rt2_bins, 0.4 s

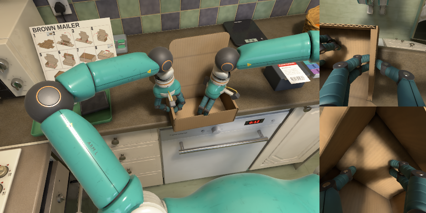R 467 -41 965, 6 10 -99, -75 66 2, 74, tips 0 -46 146, 12 45 146, -12 45 147. L 453 106 1000, 1 -13 -99, -4 99 -13, 7, tips 0 13 142, 12 -11 144, -12 -11 144. Base. Camera -15 184 1617, 62 -5 -79, -14 -99 -5

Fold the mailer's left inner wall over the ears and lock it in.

0 128 128 128 128 128 128 97 128 128 128 128 128 128 128 128 128 128 127 123 167 129 129 255 128 128 127 128 127 129 128 127 129 128 128 128
